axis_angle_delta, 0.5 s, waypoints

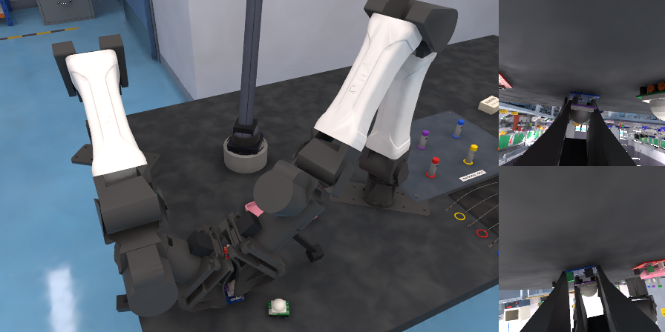R 372 43 13, -37 64 -67, -87 -50 0, 33. L 352 74 21, 42 -63 -65, 86 51 6, 23. Camera 742 186 590, -76 -18 -62, -23 97 0

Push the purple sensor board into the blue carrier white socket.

right position: 0.0 -0.2 0.2; rotation: -0.37 0.25 0.90 0.3; gripper: 4.8
left position: -0.5 0.4 -0.2; rotation: 0.54 0.84 -0.04 1.2; gripper: 4.2
